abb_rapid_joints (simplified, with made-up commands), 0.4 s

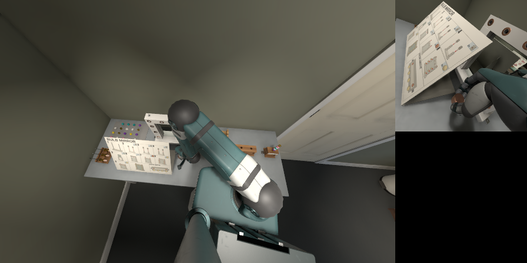R joints -60 64 126 -48 15, 248 371 134, -12 10 -99, 67 74 0, 19, tips 15 28 124, 21 63 125, 4 62 125. Torso joints 875. Base. Head 12 62. Camera 3 187 1028, 46 10 -88, 22 -98 0
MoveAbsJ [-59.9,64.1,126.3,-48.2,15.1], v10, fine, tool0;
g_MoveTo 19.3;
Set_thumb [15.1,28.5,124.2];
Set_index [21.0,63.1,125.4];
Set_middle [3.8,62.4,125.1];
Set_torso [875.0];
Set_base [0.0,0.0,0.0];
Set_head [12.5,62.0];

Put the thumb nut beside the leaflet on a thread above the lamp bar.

MoveAbsJ [-55.0,46.3,133.7,-37.4,14.7], v300, fine, tool0;
g_MoveTo 4.7;
Set_thumb [16.1,47.5,118.2];
Set_index [20.3,50.5,121.4];
Set_middle [4.3,55.1,122.2];
